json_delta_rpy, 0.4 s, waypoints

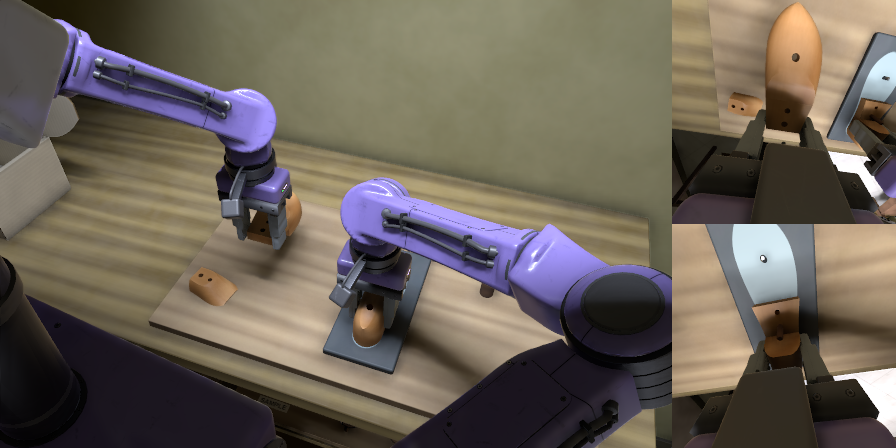R 448 -137 63, 0 0 -100, 9 -100 0, 44. L 458 56 140, 1 0 -100, 9 -100 0, 49. Base. Camera -47 -323 755, 65 32 -69, 43 -90 -1

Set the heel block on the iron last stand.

{"right": {"position": {"x": 0.0, "y": 0.1, "z": -3.7}, "rotation": {"roll": -0.1, "pitch": -0.1, "yaw": -0.2}, "grip": 0.79}, "left": {"position": {"x": 0.2, "y": 0.1, "z": 1.2}, "rotation": {"roll": 0.0, "pitch": -0.1, "yaw": 0.0}, "grip": 0.40}, "base": {"forward": 0.3, "left": 0.0, "turn_left": 0.0}}
